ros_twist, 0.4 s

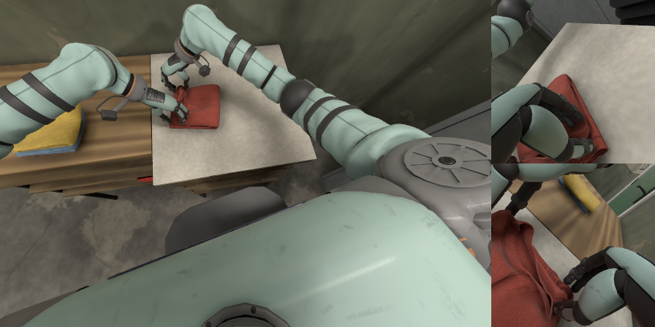R 575 21 30, 1 3 -100, 24 97 3, 24, tips 13 21 105, 18 59 106, 3 58 105. L 461 60 31, -1 0 -100, 25 97 0, 25, tips 13 -20 105, 19 -57 106, 4 -60 107. Base. Head -20 63. Camera 137 -21 477, 26 -16 -95, -34 -94 6

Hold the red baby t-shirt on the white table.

right_twist: {linear: {x: 0.003, y: 0.014, z: 0.004}, angular: {x: 0.15, y: -0.03, z: 0.00}}
right_gripper: {position: 0.045}
right_thumb: {thumb_x: 0.000, thumb_y: -0.001, thumb_z: -0.001}
right_index: {index_x: -0.002, index_y: 0.003, index_z: -0.002}
right_middle: {middle_x: 0.000, middle_y: 0.006, middle_z: 0.000}
left_twist: {linear: {x: 0.002, y: 0.015, z: 0.001}, angular: {x: 0.16, y: -0.06, z: 0.00}}
left_gripper: {position: 0.045}
left_thumb: {thumb_x: 0.001, thumb_y: 0.001, thumb_z: 0.001}
left_index: {index_x: -0.002, index_y: -0.009, index_z: 0.001}
left_middle: {middle_x: 0.000, middle_y: -0.012, middle_z: -0.001}
cmd_vel: {linear: {x: 0.000, y: 0.000}, angular: {z: 0.000}}
head: {pan: 0.00, tilt: 0.00}
